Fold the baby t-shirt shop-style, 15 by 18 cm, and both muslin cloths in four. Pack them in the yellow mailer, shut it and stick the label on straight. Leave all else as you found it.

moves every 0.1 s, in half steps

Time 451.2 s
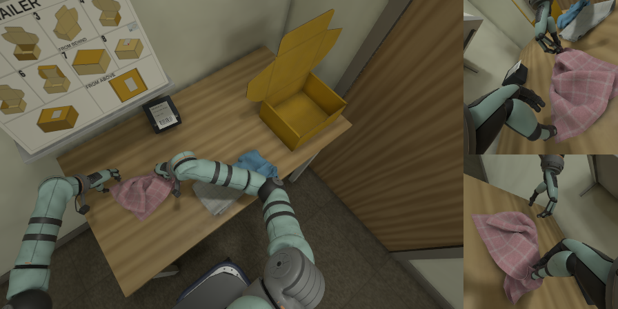C566 R449714321500600499408500540000t510533606i515544606m504545606e540692301 L400714314501600501442502418037t513486605i518435605m503436605e393665223

L501496496
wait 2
L505500493500504500500
L507506493500508500500
L508514491501510498500
L510518490501512498500
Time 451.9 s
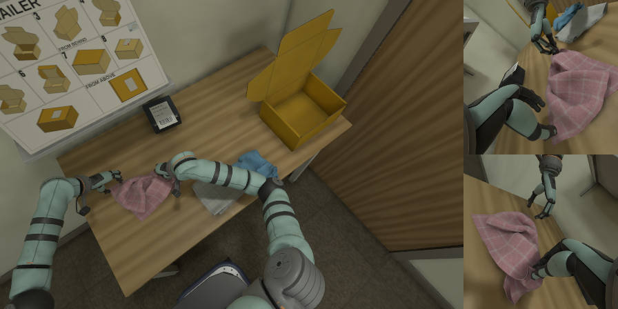C566 R449714321500600500408500540000t510533606i515544606m504545606e540692301 L402716313501600501438502421037t513486605i518435605m503436605e394666223

L506520492500510500500
L503520495500508500500
L502522497
L501522496
L501516496
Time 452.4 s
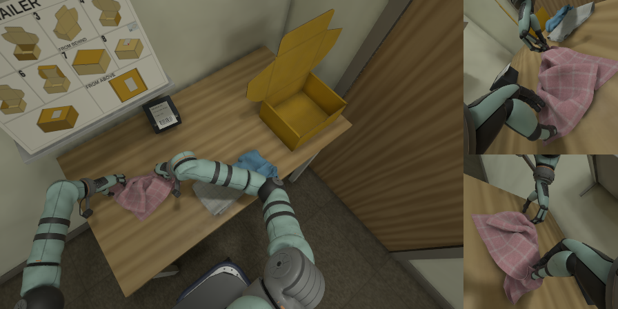C566 R449714321500600500408500540000t510533606i515544606m504545606e540692301 L402723312502600501433502425037t513486605i518435605m503436605e397670225

L501510496
hold
hold
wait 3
L502498497
L502500497
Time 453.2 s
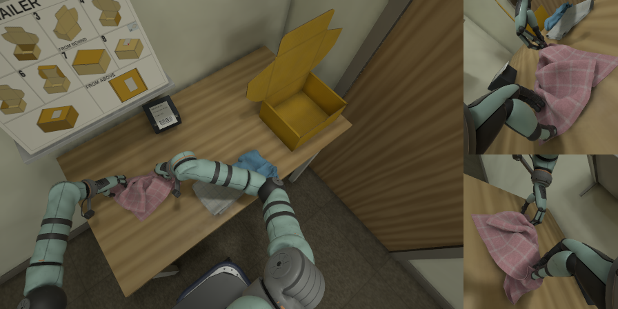C566 R449714321500600500408500540000t510533606i515544606m504545606e540692301 L402725312502600501434502425037t513486605i518435605m503436605e398670225

hold
hold
L501500496
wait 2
Lt500495500i500504500m500505500
hold
L502500497500500500500i500504500m500505500
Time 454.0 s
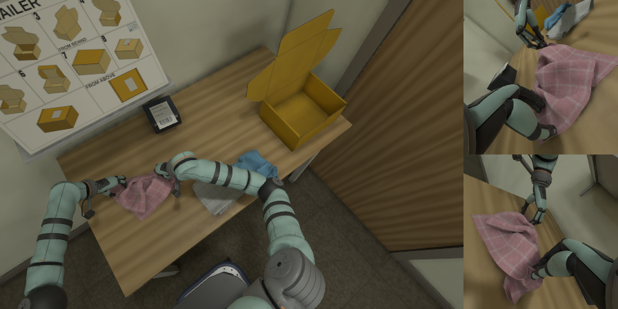C566 R449714321500600500408500540000t510533606i515544606m504545606e540692301 L402725312501600501434502425033t512484605i518438605m503439605e398670225

Lt500495500i500504500m500505500
Lt500495500i500504500m500505500
Lt500495500i500504500m500505500
Lt500494499i500504500m500505500
Lt500494499i500504500m500505500
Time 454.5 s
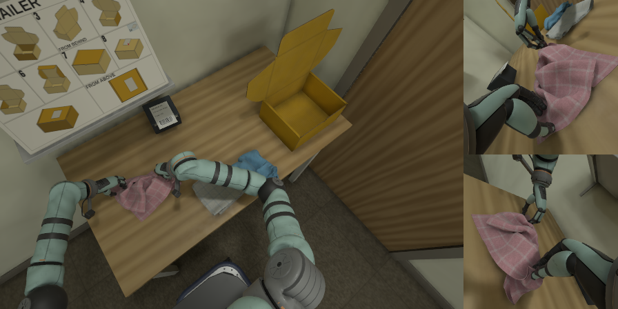C566 R449714321500600500408500540000t510533606i515544606m504545606e540692301 L402725312501600501434502425023t512480605i518443605m503446605e398670225

Lt500494500i500504500m500505500
Li500504500m500505500
Lt501496500i500504500m500505500
Lt501494500i500504500m500505500
Lt501494500i500504500m500505500
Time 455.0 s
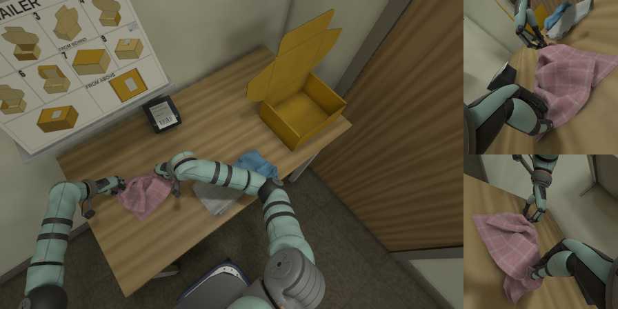C566 R449714321500600500408500540000t510533606i515544606m504545606e540692301 L402725312501600501434502425012t512475605i518448605m503452605e398670225

Lt500494500i500505500m500505500
Lt500494500i500505500m500506500
Lt500493500i500505500m500506500
Lt501493500i500505500
Lt501492499i500506499
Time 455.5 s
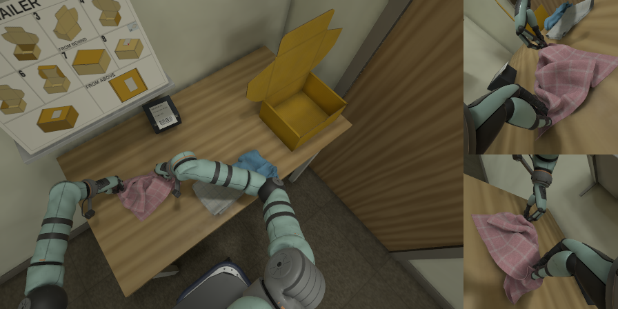C566 R449714321500600500408500540000t510533606i515544606m504545606e540692301 L403725312501600501434502425000t512469606i518454606m503459607e398670225

Lt501496499i500507499m500502499
Li500507498
Lt501488497i499505498m501504498
Lt502482495i498507497m501506497
L499500494t502477493i498509496m501508496
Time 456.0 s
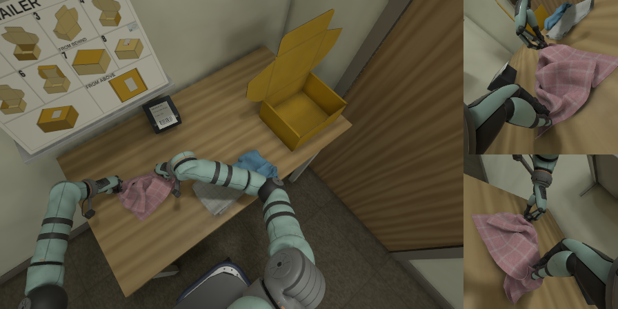C566 R449714321500600500408500540000t510533606i515544606m504545606e540692301 L403725312501600501434502425000t512469606i518458605m504460606e398670225

hold
L501502496
hold
hold
L502500497i499508496
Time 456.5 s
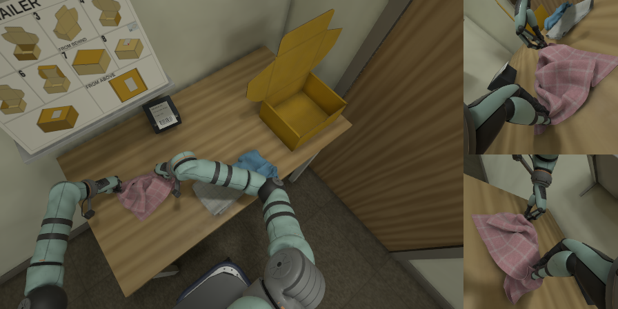C566 R449714321500600500408500540000t510533606i515544606m504545606e540692301 L402725312501600501434502425000t511467606i518459605m504464604e398670225

Lt503479493i499509496
hold
L501502496
hold
hold
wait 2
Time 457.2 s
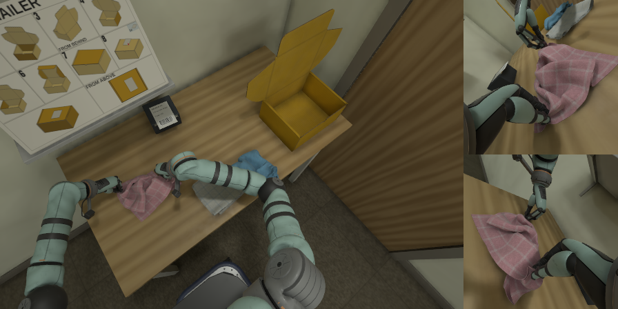C566 R449714321500600500408500540000t510533606i515544606m504545606e540692301 L402725312501600501434502425000t512465606i518457606m503464604e398670225

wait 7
L502490497
L502482497
L501470496
L497460493500498500500
L496456492500494500500
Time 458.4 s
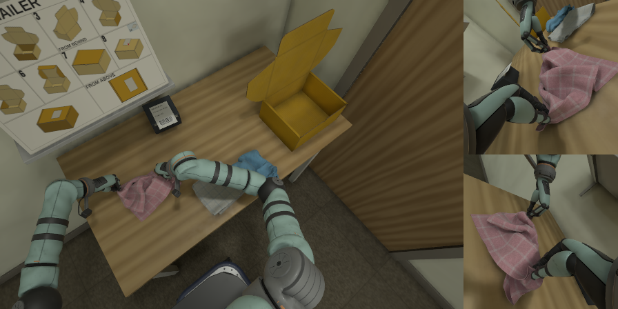C566 R449714322500600499408500540000t510533606i515544606m504545606e540692302 L402721312501600501434502425000t512465606i518457606m503464604e395668224

L494458491500492500500
L491462489500488500500
L488464486499486502500
L483464483499486502500
L480466479500488500500
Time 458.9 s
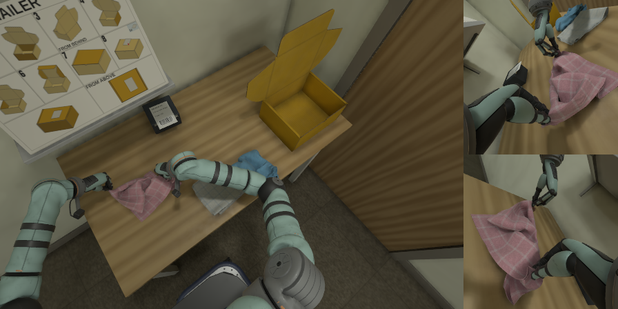C566 R449714321500600499408500540000t510533606i515544606m504545606e540692301 L399711310500600501442500419000t512465606i518457606m503464604e388664218

L484472481500490500500
L488480486498492499500
hold
L499494497
hold
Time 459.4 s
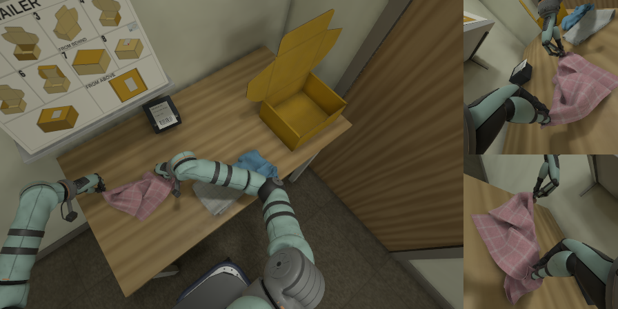C566 R449714321500600499408500540000t510533606i515544606m504545606e540692301 L396706307501600500448500415000t512465606i518457606m503464604e385662215

hold
hold
R502494497t504521493
R501492498t503512497i501493498m499500499
R501490498503500499500t502495499i502508500m499511500
R503490499t503486499i502518501m500517500
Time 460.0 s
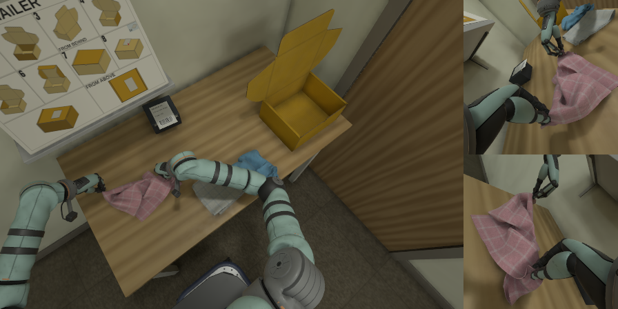C566 R449713321500600501408500540003t511533606i517546606m503550605e540692302 L396706307501600500448500415000t512465606i518457606m503464604e385662215

R503492499t502481498i502521499m500516500
R501492498t501482499m500512500
Rt500490499i500507499m500505500
Rt500496500
R501496498
hold
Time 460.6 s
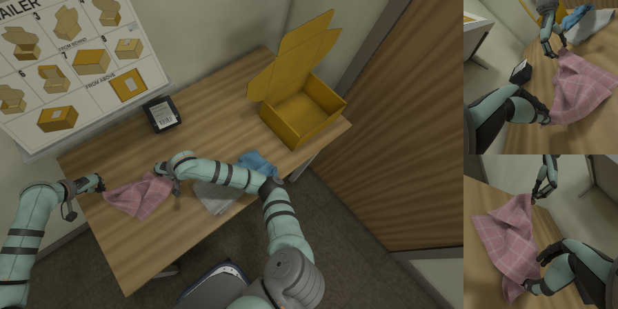C566 R449712322500600501408500540038t513514605i518564605m503564605e540691302 L396706307501600500448500415000t512465606i518457606m503464604e385662215

hold
hold
hold
R499496497
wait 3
R501492496 L496488492502496501500
R502484494 L489478488502492501500
R504476491500502500500 L485468483500490500500
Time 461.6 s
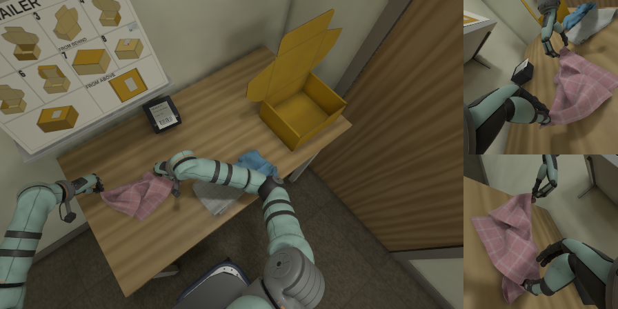C566 R449712321500600501408500540037t513514605i518564605m503564605e540691303 L395705306500600500449500414000t512465606i518457606m503464604e383661213

R505472486 L482462480500488500500
R501472484500502500500 L480462479500488500500
R501474481500502500500 L480464479500488500500e484474481
R502476480500502500500 L484466481500488500500
R502478480500504500500 L485470483500488500500
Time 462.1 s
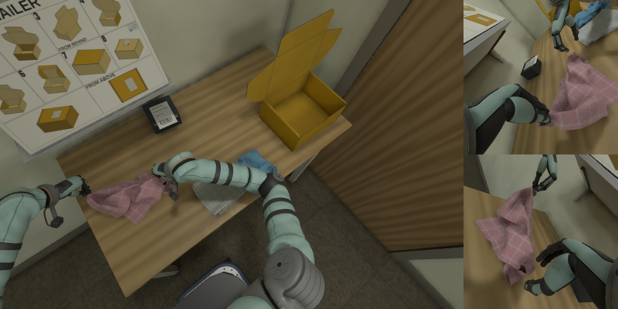C566 R450705317500600501409500542037t513514605i518564605m503564605e540688304 L390695301500600500460500408000t512465606i518457606m503464604e378655207

R499482477 L487474484500488500500
R497482473498502499500 L486476485500490500500
R494484469498502499500 L488478486500492500500
R492484465500504500500 L489478485500492500500
R490484462 L490480486500492500500
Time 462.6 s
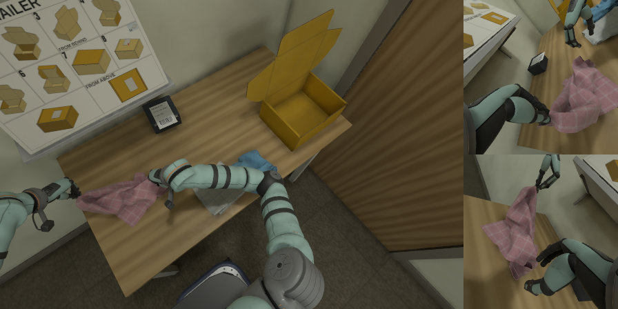C566 R449701310500600500411500545037t513514605i518564605m503564605e537686305 L386689297500600501469500405000t512465606i518457606m503464604e375651202

R486486456499502502500 L490482486500492500500
R484488453500502500500 L492484487500492500500
R484490453500504500500 L492486490500492500500
R487492459 L496488492500494500500
R492494470e479506495 L497492493500496500500
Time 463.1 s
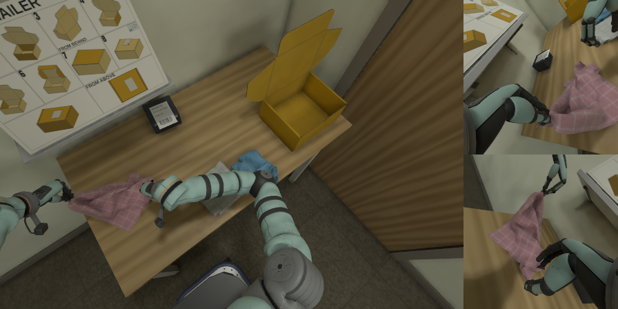C566 R445698298500600500412500547037t513514605i518564605m503564605e530686305 L383686294500600500476500403000t512465606i518457606m503464604e374648199

R497496483
L501496498
hold
hold
hold
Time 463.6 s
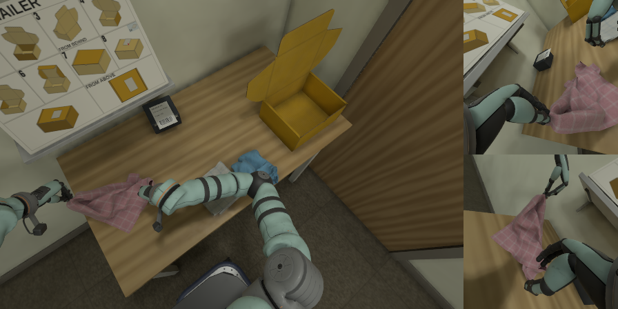C566 R444698296500600500412500547037t513514605i518564605m503564605e529686305 L383686294500600500477500403000t512464606i518457606m503464604e374648199

hold
hold
L503496499
hold
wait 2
R495498494500504500500t500499500i500501500m500502500
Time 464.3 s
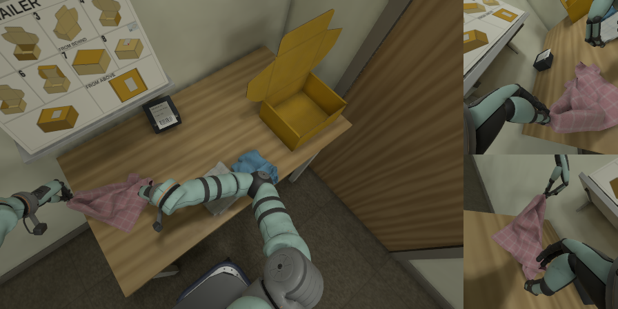C566 R444698296500600500412500547037t513514605i518564605m503564605e529686305 L383685294500600500477500403000t512464606i518457606m503464604e374648199

R486500488500506500500
R478502482500508500500 L501498498
R472504478500512500500
R472506478500512500500
R470506479502512501500
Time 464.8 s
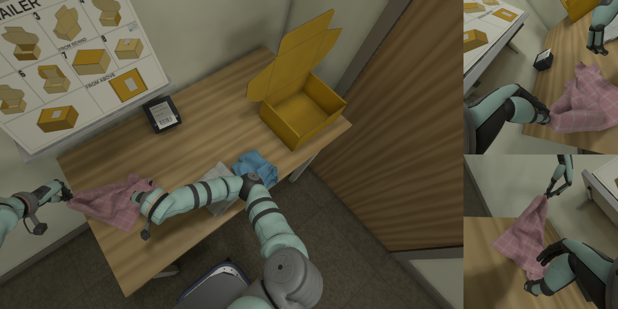C566 R439700292500600500416501554040t513513605i518565605m503566606e521687303 L383686294500600500477500403000t512464606i518457606m503464604e374648199

R472508481502512501500
R474510482500512500500
R474510482500512500500
R474510482502512501500
R475512483500512500500
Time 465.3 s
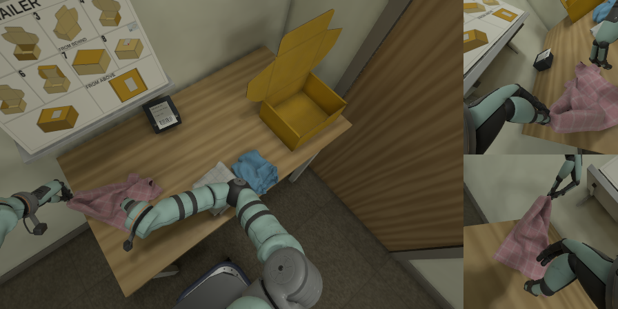C566 R431703287500600500423500564040t513513605i518565605m503566606e511688298 L383686294500600500477500403000t512464606i518457606m503464604e374648199

R476512486500512500500
R476512486501512503500
R476514486501512503500
R473516486502510501500
R471518489502510501500
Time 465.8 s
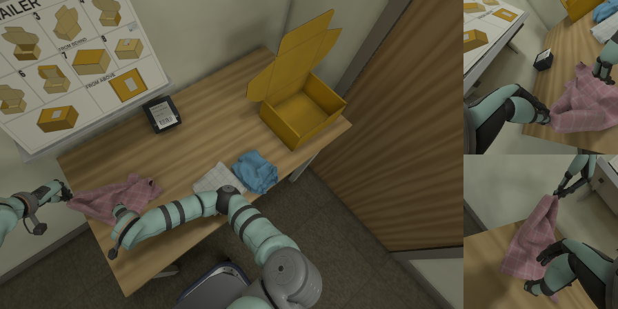C566 R422708283500600501431500573040t513513605i518565605m503566606e503689293 L383686294500600500477500403000t512464606i518457606m503464604e374648199

R471520492502510501500
R473522493502510501500
R477522494501510503500
R481522496501508503500
R486524500502508501500
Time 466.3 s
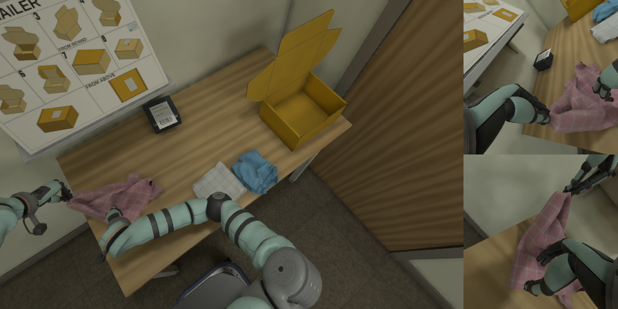C566 R414715281499600501438498579040t513513605i518565605m503566606e498690288 L383686294500600500477500403000t512464606i518457606m503464604e374648199

R492526502500506500500
R494530501
R496530502
R499524502
R500518500
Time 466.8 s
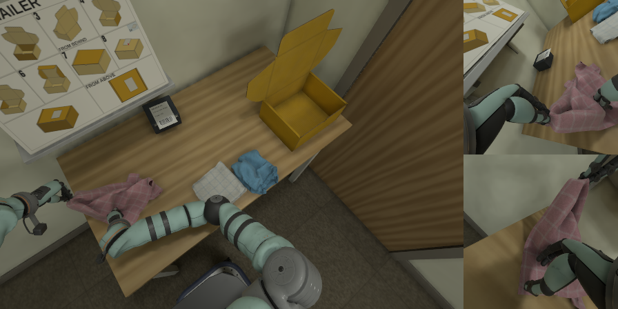C566 R412724282500600502440499580040t513513605i518565605m503566606e497691286 L383686294500600500477500403000t512464606i518457606m503464604e374648199

hold
hold
hold
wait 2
R503498502
hold
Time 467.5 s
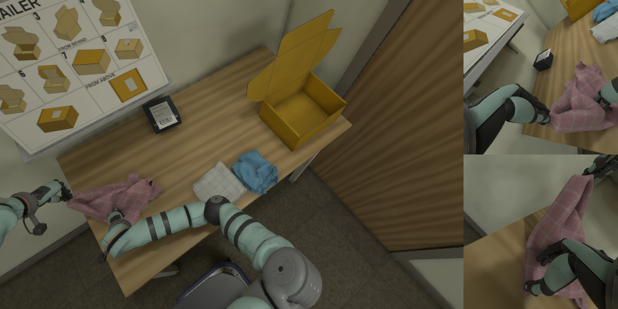C566 R412725282500600501440499580040t513513605i518565605m503566606e497691286 L383686294500600500477500403000t512464606i518457606m503464604e374648199

hold
hold
hold
R503500499
hold
Rt500501500
R503502499
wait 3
R503500499t500505500i500495500m500495500
hold
Ri500495500m500495500
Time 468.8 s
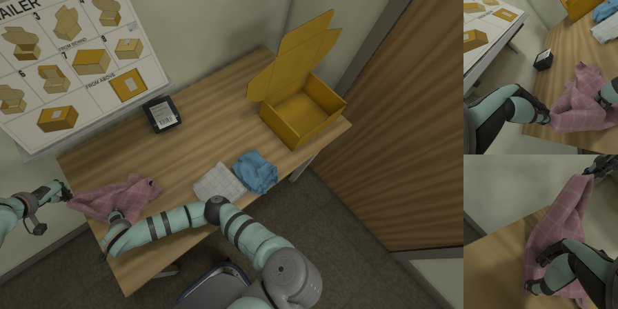C566 R412725282500600501440499580034t513515605i518561605m503562606e497691286 L383686294500600500477500403000t512464606i518457606m503464604e374648199

R503502499t500505500i500494500m500494500
Rt500505500i500495500m500494500
Ri500494500m500494500
Rt500506500i500494500m500494500
Rt500506500i500494500m500494500
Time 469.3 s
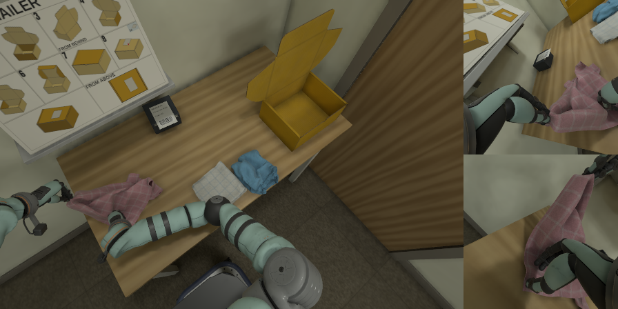C566 R412725282500600501440499580023t512518605i518553606m503554606e497691286 L383686294500600500477500403000t512464606i518457606m503464604e374648199

R504500501502502501500t500506500i500494500m500494500
Rt500507500i500494500m500494500
R502502501t500507500i500494500m500494500
Rt500507500i500494500m500494500
R503502499t501508499i500493499m500494499
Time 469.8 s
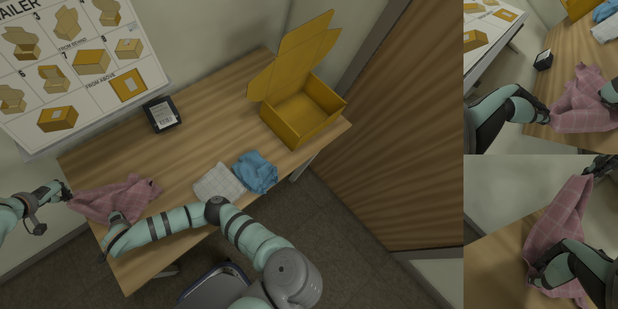C566 R412725282499600501441498581007t512525605i518545606m503545606e497692286 L383686294500600501477500403000t512464605i519457606m503464604e374648199

Rt501508499i500493498m500494499
Rt501508499i500494498m500494499
Rt500505500m500495500
Rt501507498m500498499
Rt502514495i499493497m501496497
R503504499t502518494i499490496m501494497
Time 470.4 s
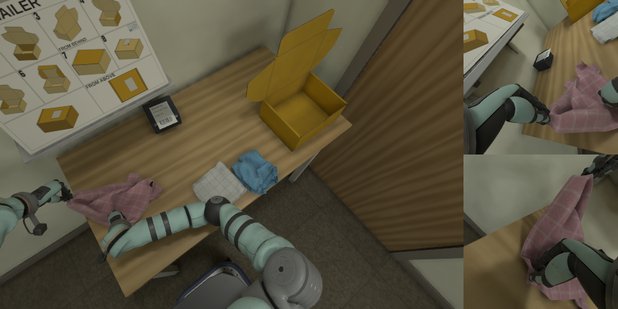C566 R412725282499600502441498581000t512529605i518541605m504542606e497692286 L383686294500600500477500403000t512464605i519457606m503464604e374648199

Rt502518494m501494497
Ri498490496
Rm500493497
R503502499
hold
hold
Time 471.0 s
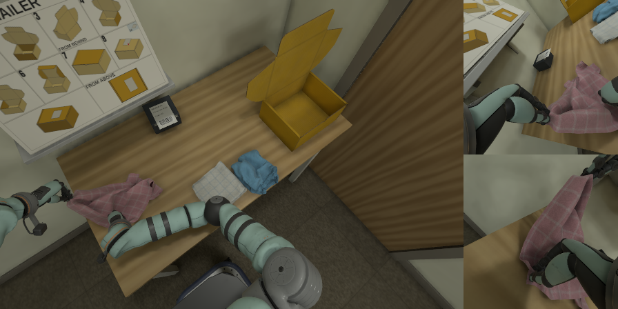C566 R412725282499600502441498581000t512528605i516540605m504542606e497692286 L383686294500600500477500403000t512464605i519457606m503464604e374648199

hold
hold
Rm500493496
R503500499
hold
R503502499
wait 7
R504490501500498500500 L503496499500498500500
R506478502498496499500 L504496498
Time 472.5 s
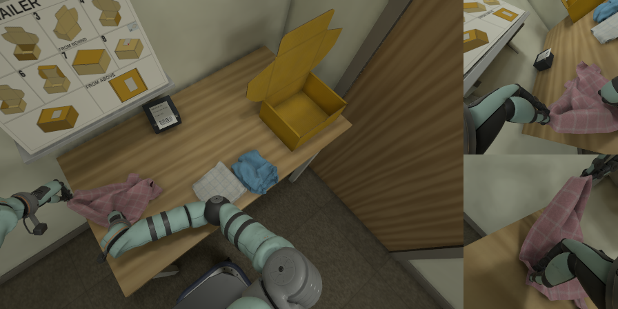C566 R412725282499600502441498580000t511528605i516540605m503541606e497692286 L383686294500600500477500403000t512464605i519457606m503464604e374648199

R506464502498494499500 L508494496500496500500
R509456501497494501500 L509492494500494500500
R513456502499492502500 L508490491500494500500
R518458505500488500500 L510490490500492500500
R525462510500486500500 L510490490500490500500
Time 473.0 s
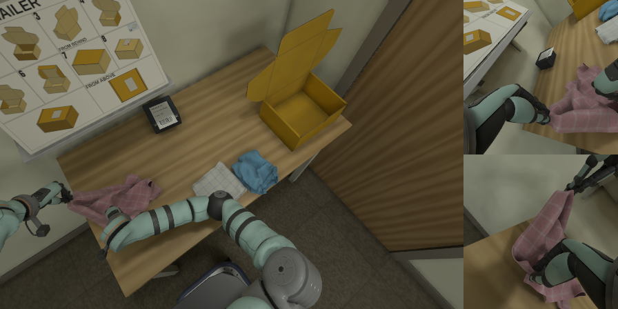C566 R415714283500600500433500575000t511528605i516540605m503541606e499690289 L385684292500600500484500401000t512464605i519457606m503464604e373647197

R529464511500486500500 L511490488500490500500
R534466511500486500500 L513490485500490500500
R538466512500486500500 L514488483498490499500
R540466513501486498500e533486530 L515486481498490499500
R540466513499486497500 L515486481500490500500
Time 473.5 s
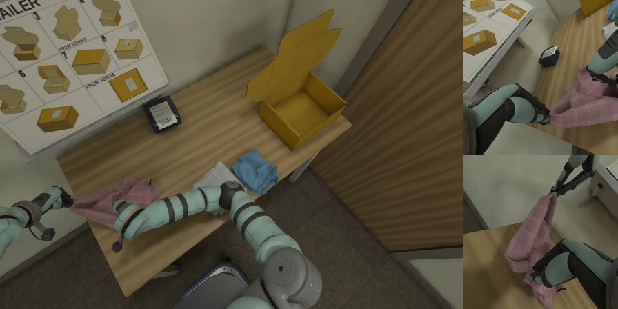C566 R424705287500600501424499565000t512528605i516540605m503541606e507687296 L388682288500600500494500400000t512464605i519456606m503464604e372644193

R536466511498486499500 L514486483500490500500
R534464511500488500500 L514486483500490500500
R532464510500488500500 L515486481499488502500
R531462507500488500500 L516486480500486500500
R531462507500488500500 L516484480500486500500
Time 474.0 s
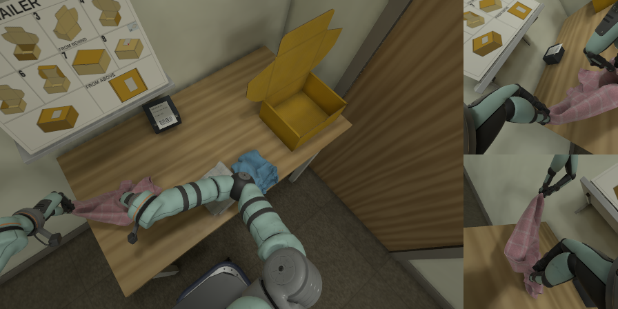C566 R433695290499600500417499555000t512528605i516540605m503541606e515684303 L391679283500600500506500400000t512464605i519456606m503464604e371640190

R530462509498488499500 L518482481498486499500
R529462508498488499500 L518480481498486499500
R530462506500488500500 L519480479500488500500
R530460506500488500500 L520482478500488500500
R530460506501488498500 L520482478500486500500
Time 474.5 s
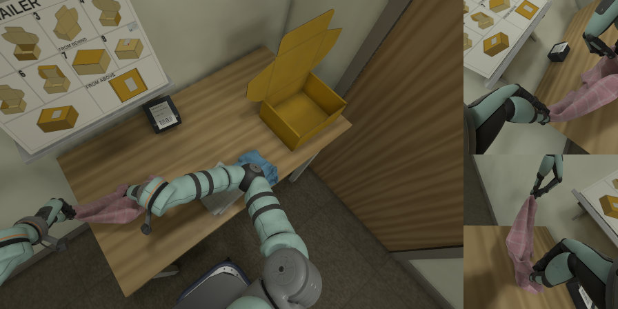C566 R441685293499600500411499545000t512528605i516540605m503541606e521678308 L396674278500600500518500402000t512464605i519456606m503464604e370636187

R529462508501488498500 L520480478500486500500
R529462508500488500500 L522480476500486500500
R531462507500488500500e520488509 L522480476499486502500
R531462507500488500500 L523482474499486502500
R530462509500486500500 L524482473498484499500
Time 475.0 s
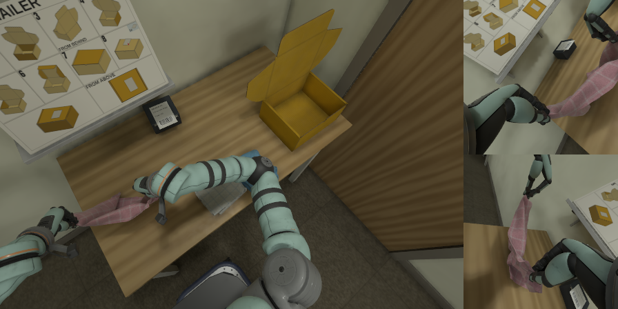C566 R449676296499600500406499534000t512528605i516540605m503541606e527673311 L402670272499600500532500405000t512464605i519456606m503464604e371630186

R528462509498484499500 L525482471498482499500
R529462508498484499500 L526482469500482500500
R529464508500486500500 L527482468500482500500
R524470507500488500500 L524484473500484500500
R517478504500490500500 L516488480500490500500
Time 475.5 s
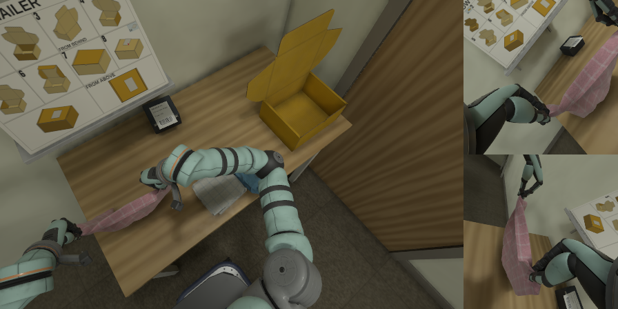C566 R455667298500600500402500522000t512528605i516540605m503541606e534667314 L408666265500600500546500411000t512464605i519456606m504464604e372623185

R509486501 L507492490500494500500
R503494499
hold
hold
L502496497
